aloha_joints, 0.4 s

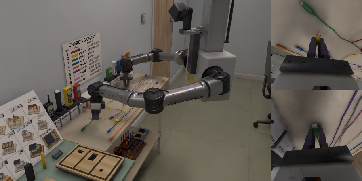R joints 57 69 -61 109 79 -92 144, 460 -402 25, 0 0 -100, -96 29 1, 15. L joints 82 14 -79 52 75 -88 34, 700 122 60, 9 0 -100, -5 -100 0, 11. Torso joints 192. Base. Camera 667 1362 768, -14 -90 -41, -99 16 0
[1.430, 0.246, -1.373, 0.914, 1.311, -1.542, 0.596, 0.11, 0.993, 1.204, -1.064, 1.903, 1.376, -1.599, 2.509, 0.16, 0.192, 0.000, 0.000, 0.000]

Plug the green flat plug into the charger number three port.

[1.431, 0.246, -1.372, 0.913, 1.311, -1.542, 0.594, 0.00, 1.175, 1.070, -1.050, 1.864, 1.443, -1.785, 2.434, 0.00, 0.192, 0.000, 0.000, 0.000]
